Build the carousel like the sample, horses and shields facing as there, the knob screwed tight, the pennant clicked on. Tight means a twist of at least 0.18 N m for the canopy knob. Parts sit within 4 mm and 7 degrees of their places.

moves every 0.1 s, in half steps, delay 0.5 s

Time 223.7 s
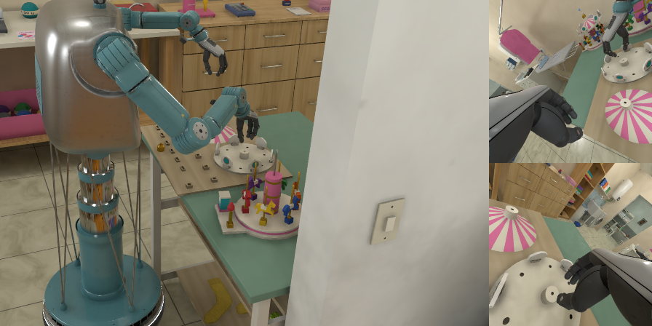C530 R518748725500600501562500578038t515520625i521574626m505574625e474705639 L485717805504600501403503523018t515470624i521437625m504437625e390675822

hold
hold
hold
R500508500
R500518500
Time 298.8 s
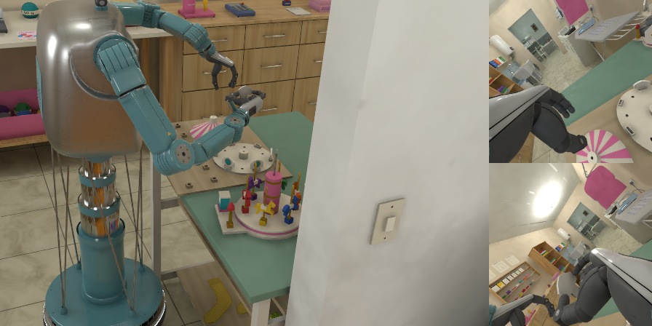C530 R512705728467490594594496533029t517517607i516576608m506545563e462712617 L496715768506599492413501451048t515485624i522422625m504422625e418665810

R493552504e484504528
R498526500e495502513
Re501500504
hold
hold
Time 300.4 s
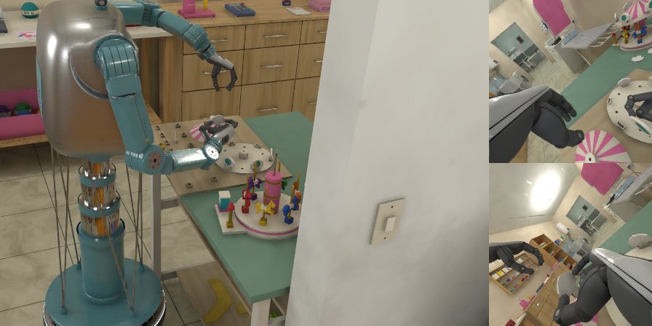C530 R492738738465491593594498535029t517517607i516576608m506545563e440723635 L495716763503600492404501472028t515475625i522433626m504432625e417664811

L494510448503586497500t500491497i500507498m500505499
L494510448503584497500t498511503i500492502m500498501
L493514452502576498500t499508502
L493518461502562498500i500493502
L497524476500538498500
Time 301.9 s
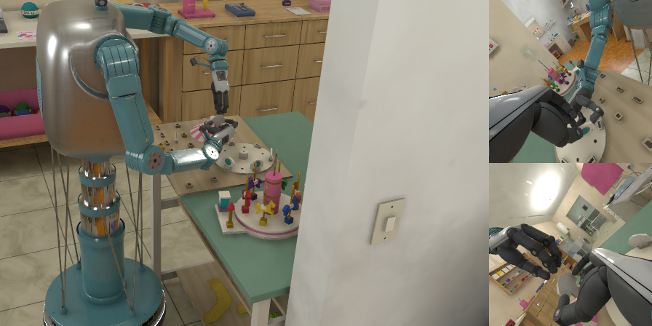C530 R492738738465491593594498535029t517517607i516576608m506545563e440723635 L492725737499600499464501593020t515470624i521435626m504436625e429667801

L500534500
L500530500
L500524500
hold
L500504500
hold
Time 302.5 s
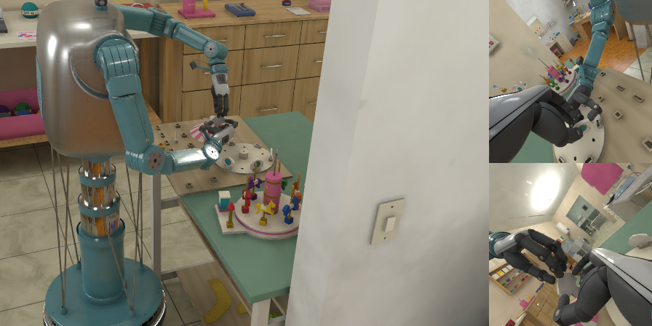C530 R492738738465491593594498535029t517517607i516576608m506545563e440723635 L492731737498600498462501593020t515470624i521435626m504436625e429670801

hold
Lt500495500i500505500m500504500
hold
Lt500495500i500506500m500504500
Lt500496500i500506500m500505500
Lt500496500i500506500
Lt500496500i500506500m500505500
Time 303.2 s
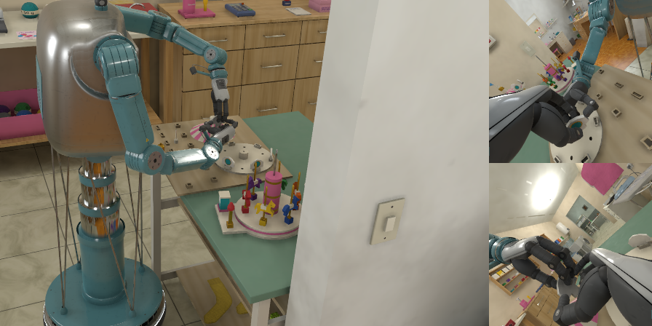C530 R492738738465491593594498535029t517517607i516576608m506545563e440723635 L492734737499600498462502593019t515470624i521436626m504436625e428672800

Lt500496500i500506499m500505500
Lt500501500i500501499m500505500
Rt499505499 Lt500496499i500504499m500500499
Lt501490497i499507498m500501499
Lt502484495i499510497m500502498
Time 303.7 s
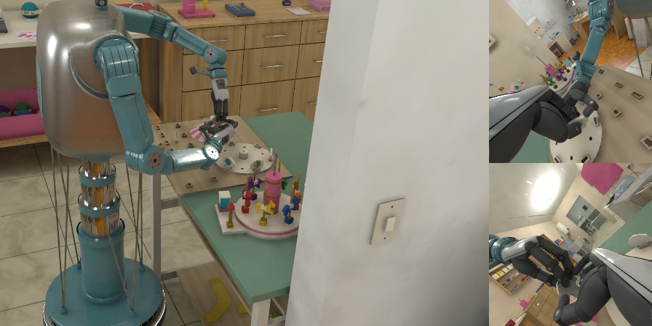C530 R492738738465491593594498535029t517517607i516576608m506545563e440723635 L492734737499600498462502593005t515464624i521444626m504443625e428672800

Lt502484494i499511496m500504498
Li499512496m500505498
Lt501485495i499512495
Lt501486495
hold
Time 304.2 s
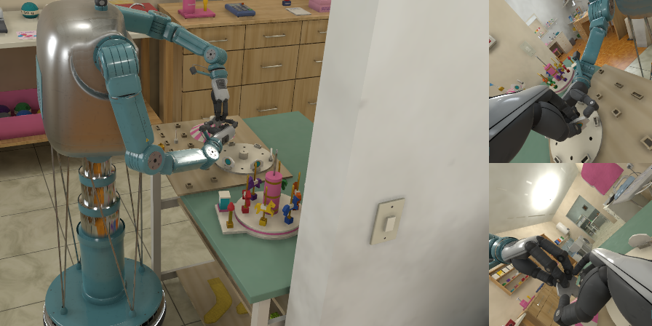C530 R492738738465491593594498535029t516517607i516576608m506545563e440723635 L492734737499600498462502593003t515463625i521446626m504444625e428672800

L500500500
hold
hold
Rt500502499i500497499
Rt499500500i500499500
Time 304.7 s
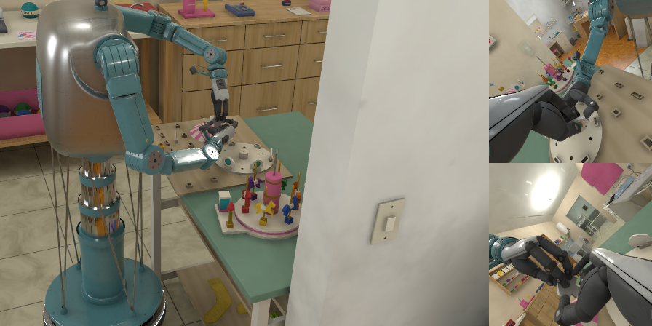C530 R492738738465491593594498535029t516517607i516577608m506545563e440723635 L492734737499600498462502593001t515462624i521446626m504445625e428672800

Rt500499500i500501500
Rt500498500i500502500
Rt500497501i500503501
Rt499495504i499505505m500499504
Ri499504505m500498507
Rt499497504m500498508
Rt500499502m500500506
Rm500500504
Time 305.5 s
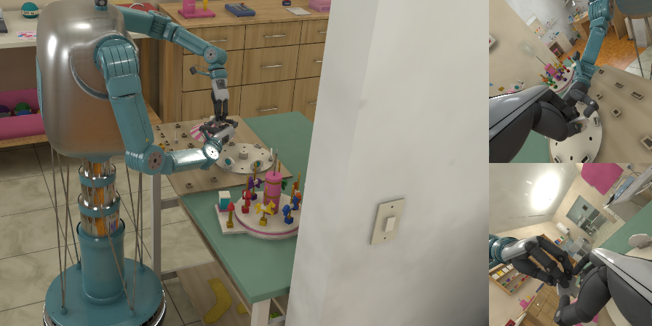C530 R492738738465491593594498535031t516516607i516578608m506545563e440723635 L492734737499600498462501593001t515462624i521447626m504445625e428672800

Rm500500503
Rm500500502
R503500495
R506502488
R510502473
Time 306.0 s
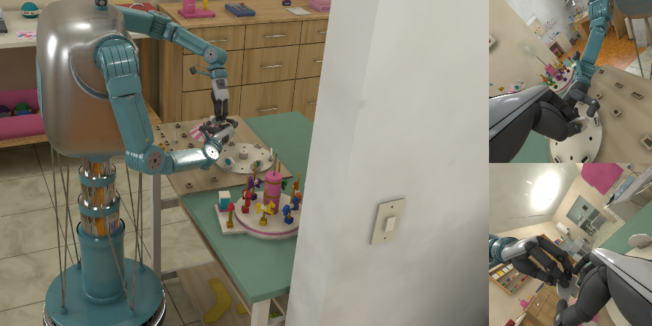C530 R492738738465491593594498535037t515511612i515582613m506543572e440723635 L492734737499600498462501593001t515462624i521447626m504445625e428672800

R517504457
R520506444
R522506442
R519504449
R514502464
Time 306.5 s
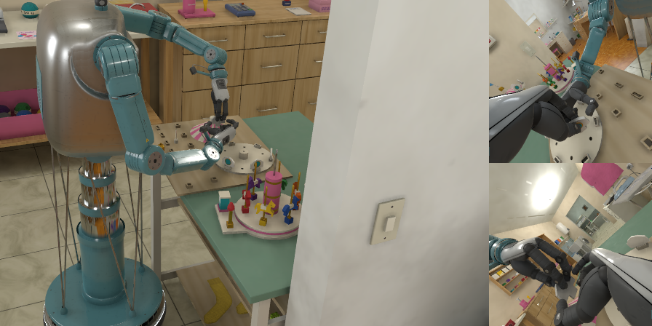C530 R493738736465491593594498535036t515512612i515582613m506543574e441723634 L492734737499600498462502593001t515462624i521447626m504445625e428672800

R508502480
hold
hold
hold
hold
